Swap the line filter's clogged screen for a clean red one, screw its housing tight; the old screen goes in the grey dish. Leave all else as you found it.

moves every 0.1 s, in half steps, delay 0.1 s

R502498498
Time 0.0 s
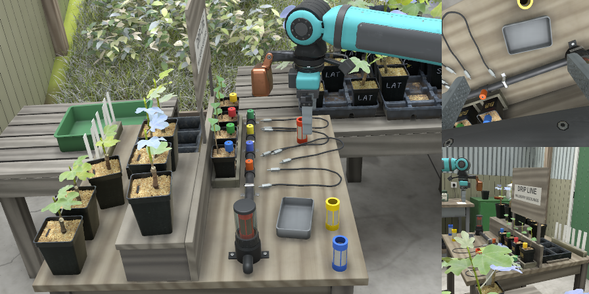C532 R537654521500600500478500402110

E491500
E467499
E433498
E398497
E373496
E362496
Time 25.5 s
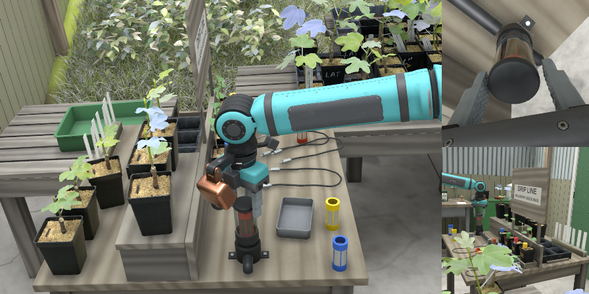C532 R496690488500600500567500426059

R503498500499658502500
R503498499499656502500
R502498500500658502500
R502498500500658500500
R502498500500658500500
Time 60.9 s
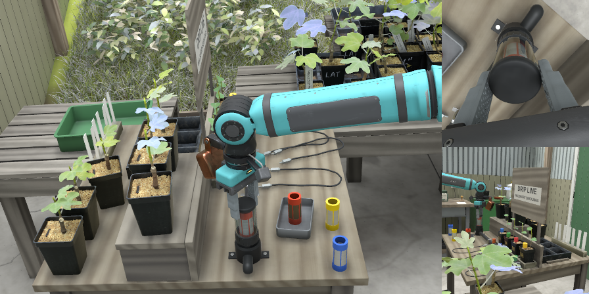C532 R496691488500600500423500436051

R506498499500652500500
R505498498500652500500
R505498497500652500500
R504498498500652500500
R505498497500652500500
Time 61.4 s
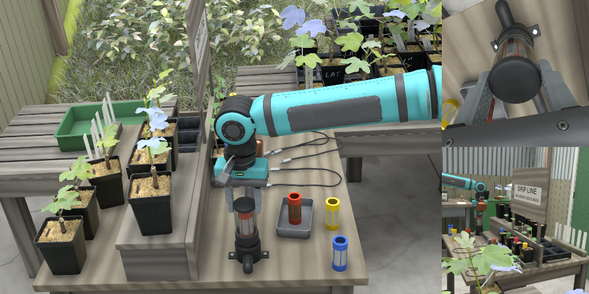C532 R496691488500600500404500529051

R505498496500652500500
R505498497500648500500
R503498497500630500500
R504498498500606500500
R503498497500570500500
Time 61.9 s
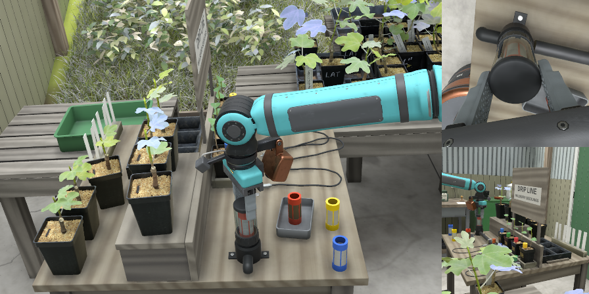C532 R496691488500600500468500595051

hold
hold
hold
hold
hold
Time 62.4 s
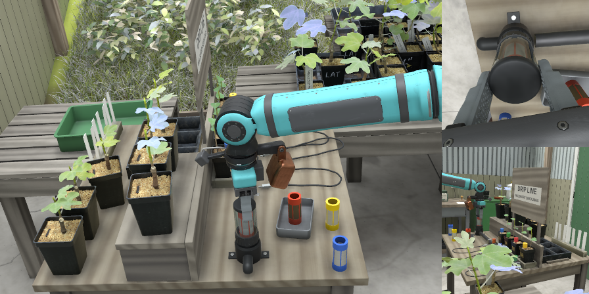C532 R496691488500600500491500600051

R504498498500476500510
R502498498500450500508
R502498498500412500500
R500498500500384500500
R502498501500364500500
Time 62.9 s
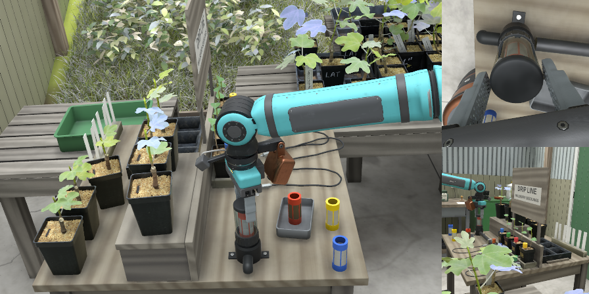C532 R496691488500600500464500593059

R502498501500356500500
R503498500502352501500
R501498499501352501500
R502498499501352502500
R502498499500352500500
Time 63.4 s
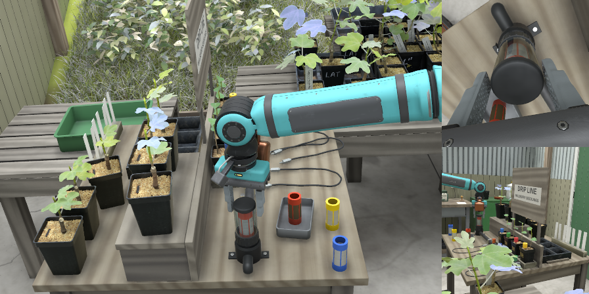C532 R496691488500600500401500516059

R502498500500350500500
R502498500500350500500
R502498500500350500500
R502498501500352500500
R503498500500352500500
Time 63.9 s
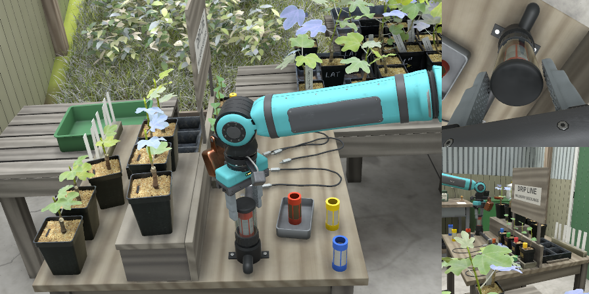C532 R496692488501600500426501433059

R503498500500352500500
R502498499498350501500
R502498499498350501500
R502498500498350500500
R502498500500352500500
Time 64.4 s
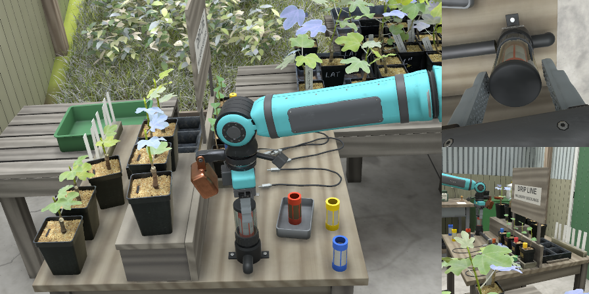C532 R496692488500600500515500401059

R502498500500352500500
R502498501500358500500
R503498500500386500500
R501498499500426500460
R502498499500482500460
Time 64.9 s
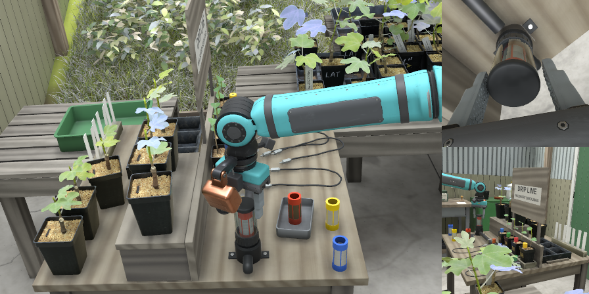C532 R496692488500600500589500454052

R504498498500532500460
R505498497500580500490
R505498497500612500490
R504498499500632500490
R504498499500642500500
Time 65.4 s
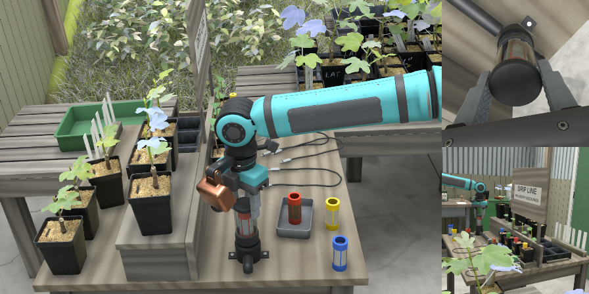C532 R496692488500600501561500421050

R504498498500646500500
R504498497500646500500
R504498499500646500500
R504498498500646500500
R504498500500646500500
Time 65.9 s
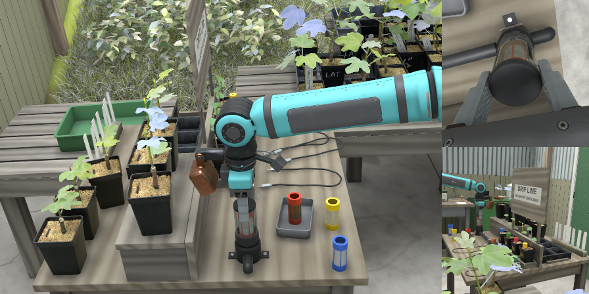C532 R496692488501600500472500404050

R504498499500646500500
R504498500500646500500
R504498499500646500500
R504498498502648501500
R505498499502648501500
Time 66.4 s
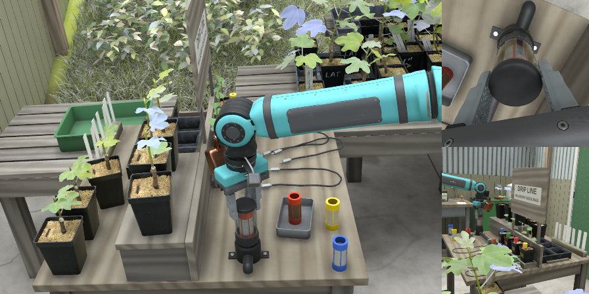C532 R496692488501600500409500458050

R504498499500648500500
R504498501500646500500
R506498500500646500500
R506498500502646500500
R506500499502646499500
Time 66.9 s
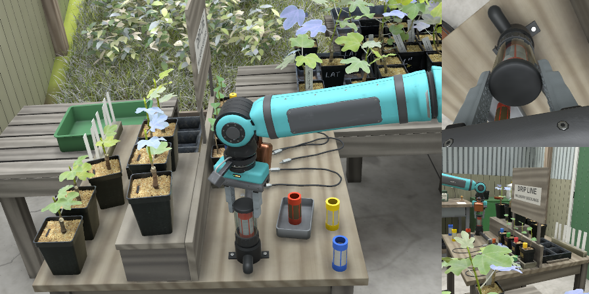C532 R496692488500600500413500550050

R506500501500644500500
R506498500500628500500
R506498499500606500500
R507498499500570500500
R506498500
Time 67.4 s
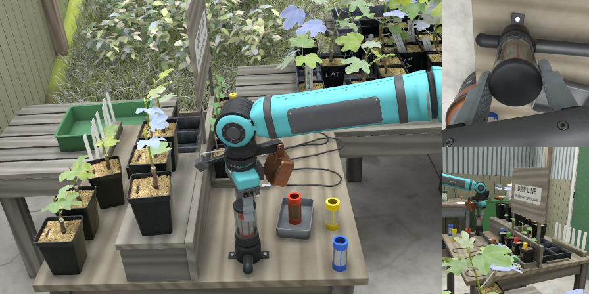C532 R496692488500600500479500598050

hold
hold
hold
hold
R506498499500478500510
R506498499500452500508
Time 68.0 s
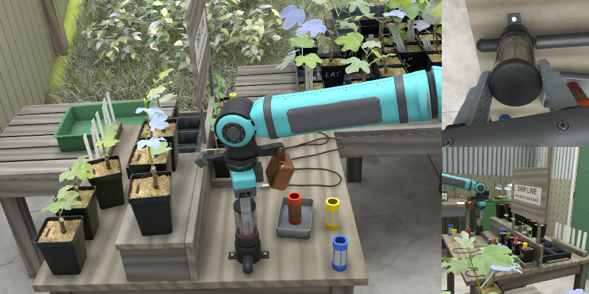C532 R496692488500600500490500599050

R504498498502414500500
R502498500502384500500
R500500500502364501500
R502498501500354500500
R503498500500352500500
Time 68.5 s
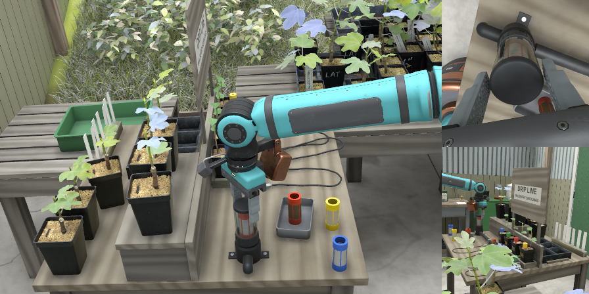C532 R496692488500600500441500581058

R503498500500350500500
R502498499500350500500
R502496499500350500500
R502496500500350500500
R502496500500350500500
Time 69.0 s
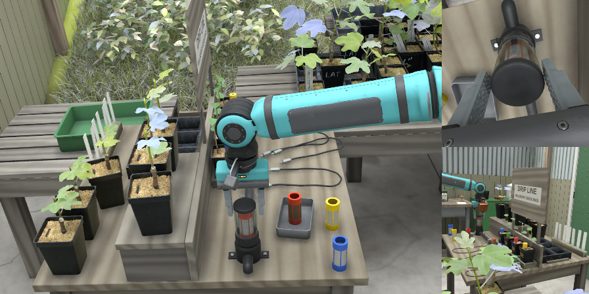C532 R496692488501600500401501485058

R502498499500350500500
R501498498499350502500
R501498498499350502500
R503498500499350501500
R503498501500350500500
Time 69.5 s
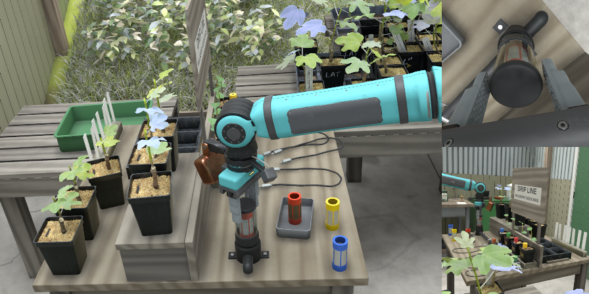C532 R496692488501600500449500414058

R503498501500350500500
R502498500500350500500
R502498500500350500500
R502498501500350500500
R500496500500356500500
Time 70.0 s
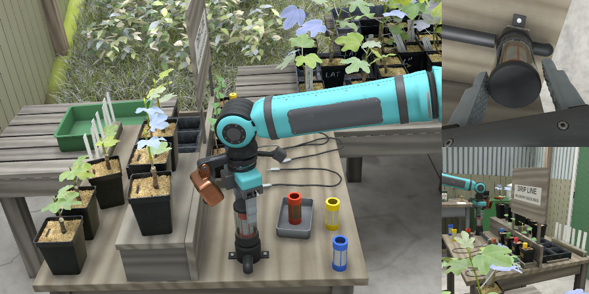C532 R496693488501600500545500410058

R500496500500386500500
R502496499498428501460
R502498499498484501460
R502498499500532500460
R505498498500578500490
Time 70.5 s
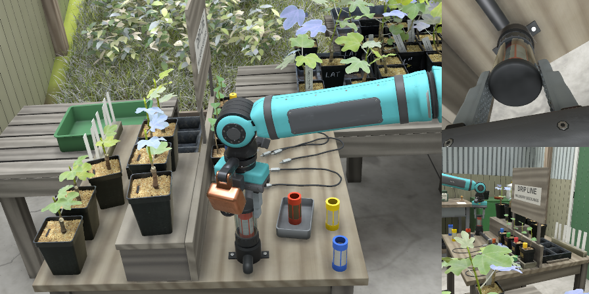C532 R496692488500600500591500459051

R505498497500612500490
R506498498500634500490
R504498499500644500500
R504498498500646500500
R505498498500646500500
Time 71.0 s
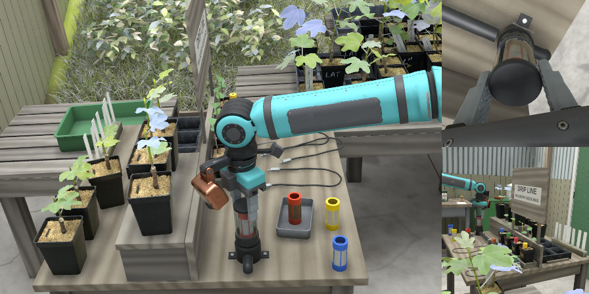C532 R496692488500600501547500412051

R504498499500646500500
R504498498500646500500
R504498500500648500500
R506498498500648500500
R504498498500648500500
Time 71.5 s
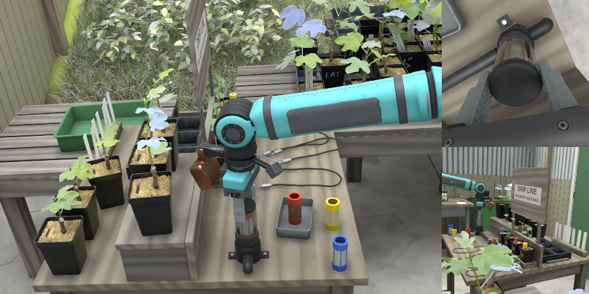C532 R496693488501600500447500415051

R504498499500648500500
R504498498500646500500
R505498499500646500500
R504498499500646500500
R506498499500648500500
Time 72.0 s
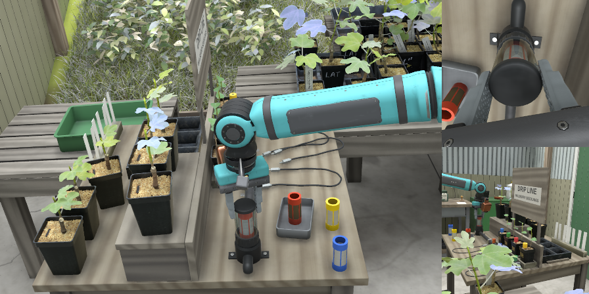C532 R496693488500600500400500494051

R506498500500648500500
R506500499500648500500
R506500499500648500500
R504500499500644500500
R506498500500628500500
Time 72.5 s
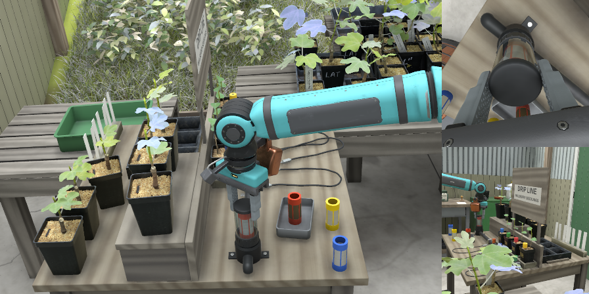C532 R496693488500600500431500572051

R506498499500606500500
R505498498500570500500
R506498500
hold
hold
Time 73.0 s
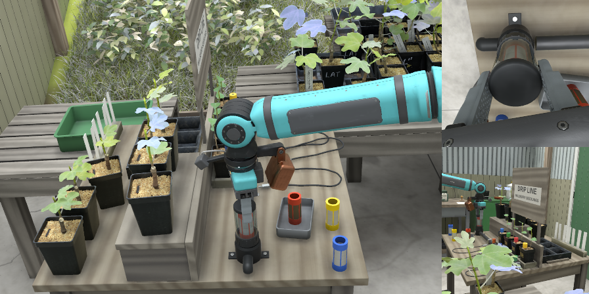C532 R496693488500600500488500599051

hold
R506498499
R506498499500498500510
R506498499502478500508
R504498498502452500500
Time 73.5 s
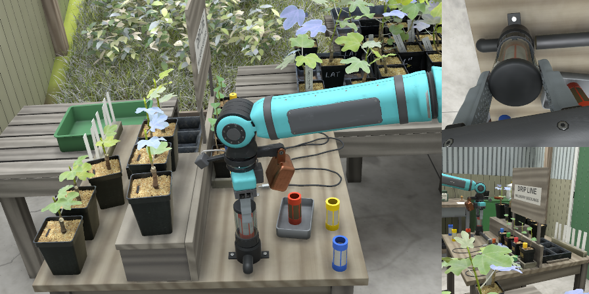C532 R496693488500600500490500599060

R500500500500416500500
R500500500500388500500
R502498501500368500500
R503496499500358500500
R503496500500354500500
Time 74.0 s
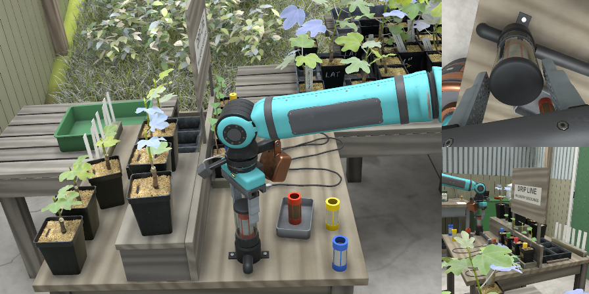C532 R496693488500600500442500581059

R501498499500352500500
R502498499500352500500
R502498499501352502500
R502498500500354502500
R502498500500354502500
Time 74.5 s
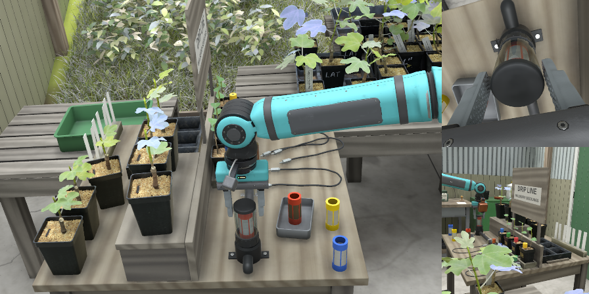C532 R496693488500600500401500488059

R502498500500354500500
R502496501500352500500
R502496501500352500500
R503496500500352500500
R502498499500354500500
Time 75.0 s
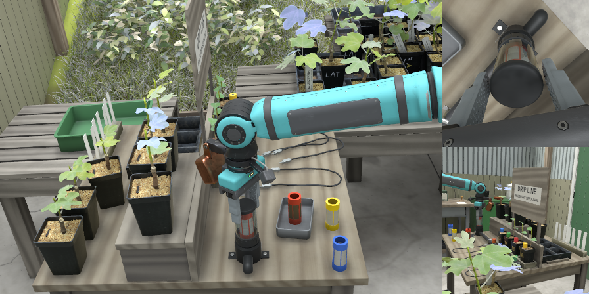C532 R496693488501600500446500416059

R502498499500354500500
R502498500500354500500
R502498500500352500500
R502498500500352500500
R502498501500352500500
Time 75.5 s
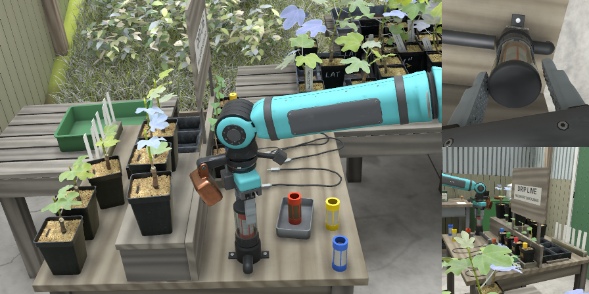C532 R496693488501600501538500408059

R503498499500354500500
R501496499499354499500
R502496499499354498500
R502498499499358498500
R502498500500388500500
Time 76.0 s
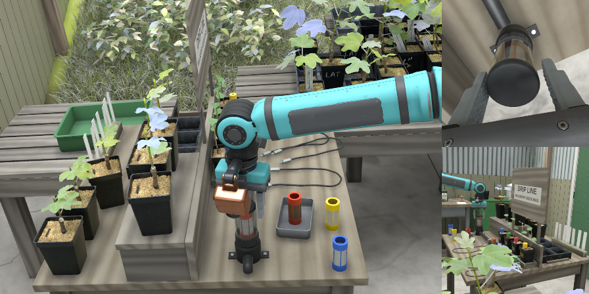C532 R496693488500600501598500480059

R502498500500428500460
R502498500500484500460
R502498500500532500460
R504498501500582500490
R504498501500616500490
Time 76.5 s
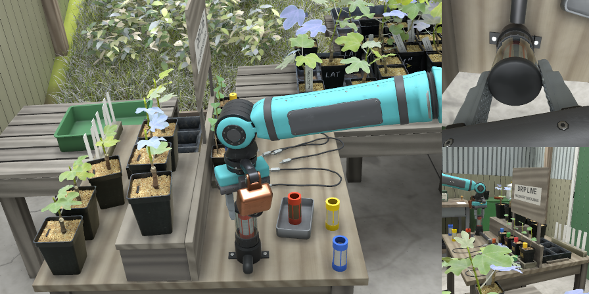C532 R496693488500600500598500519051

R504498501500640500490
R506498502500650500500
R506498501500654500500
R507498501500654500500
R507498500500654500500
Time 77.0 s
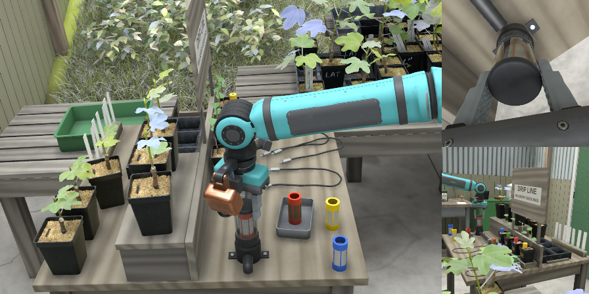C532 R496693488500600500582500443051

R507498501500654500500
R507498500500656500500
R508498501500656500500
R508498499500656500500
R508498500500654500500
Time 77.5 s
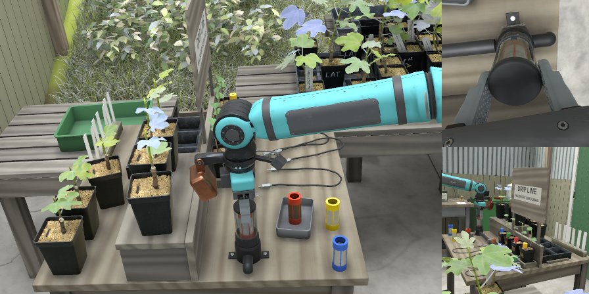C532 R495693488501600500496500400051

R508498498500654500500
R508498498500654500500
R508498497500654500500
R507498498500654500500
R506498497500654500500
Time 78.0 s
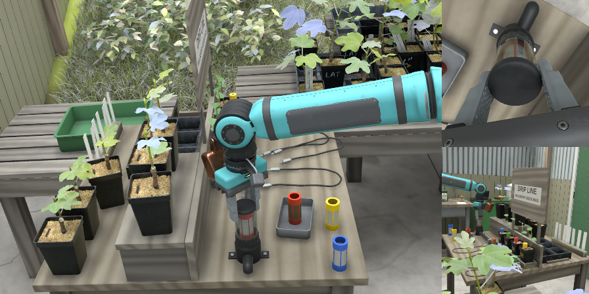C532 R496693488500600500414500449051

R506498496500652500500
R506498497502640500500
R506498500500632500500
R507498503498610500500
R508498505500592500500
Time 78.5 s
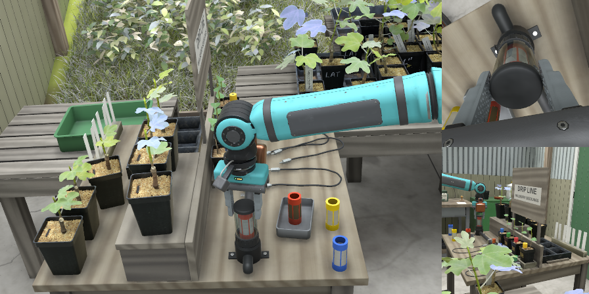C532 R495693487500600500406500535051

R509498504500566500500
hold
hold
hold
hold
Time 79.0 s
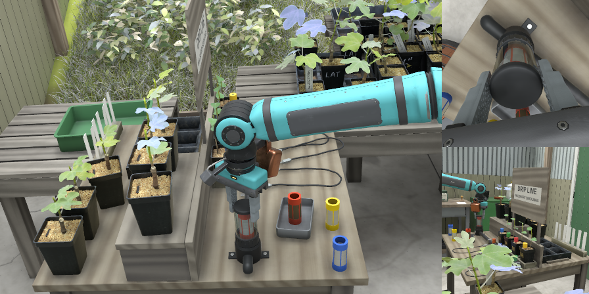C532 R495693487500600500424500565051

hold
R510498502500514500520
hold
R504498502
hold
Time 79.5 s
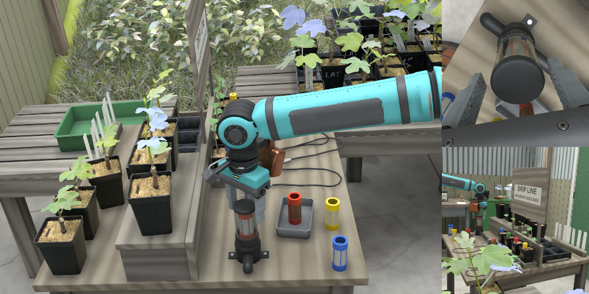C532 R497693488500600500427500569070

R500494500
R503482500
R503462500
R501436499
R500414500
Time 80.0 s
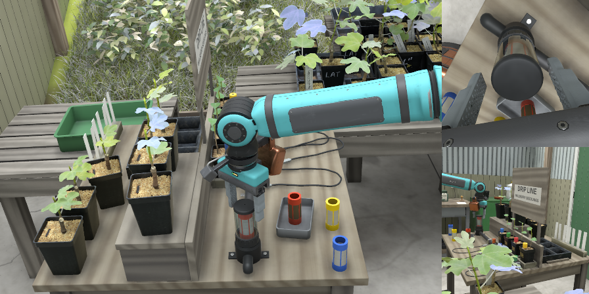C532 R496689488500600500429500570070

R501400499
R501404499
R503424500
R503450500
hold
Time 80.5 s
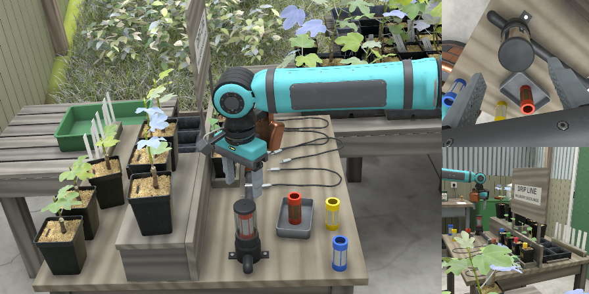C532 R496674488500600501429500570070

hold
R501494499
hold
hold
hold
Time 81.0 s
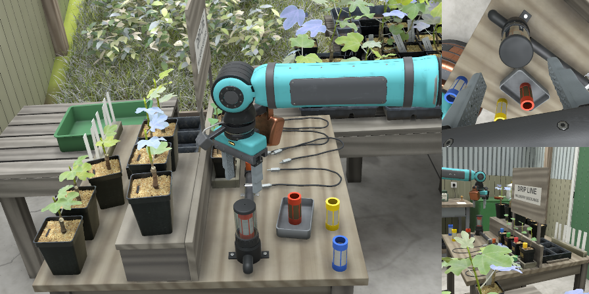C532 R496672488500600500429500570070

hold
hold
hold
hold
hold
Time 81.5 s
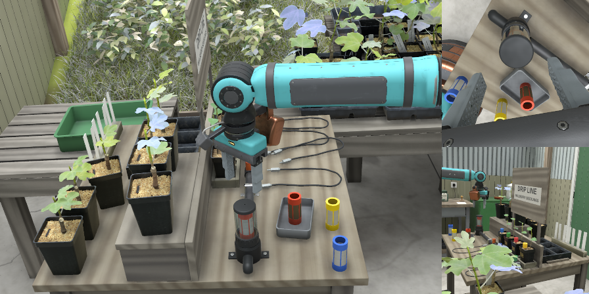C532 R496672488500600500429500570070

done
